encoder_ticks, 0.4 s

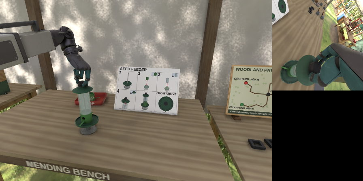R joints 31 97 116 -31 -106 89, 486 -370 272, -4 17 -99, -64 -76 -10, 30, tips 16 20 122, 24 66 123, 5 65 123, -9 28 65, -18 31 56. Torso joints 694. Base. Camera -261 -473 507, 91 -20 -36, -21 -98 -1
2406,3146,116,1693,836,3062,30,16,20,122,24,66,123,5,65,123,-9,28,65,-18,31,56,694,0,0,2048

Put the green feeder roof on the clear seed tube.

2414,3156,48,1723,1105,2599,50,16,14,122,24,78,123,6,78,122,-8,29,71,-17,31,65,695,0,0,2048
